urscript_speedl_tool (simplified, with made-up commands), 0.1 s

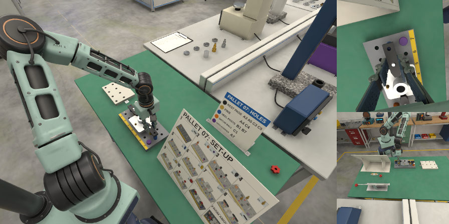R -101 707 490, 0 100 0, -79 0 -62, 26. Base. Camera 1655, -1 77 64, 100 2 0

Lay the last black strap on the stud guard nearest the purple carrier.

speedl(in_tool([0.000, 0.000, 0.024, 0.00, 0.00, 0.00]), a=5)
rq_move(254)
set_base([0.000, 0.000, 0.00])
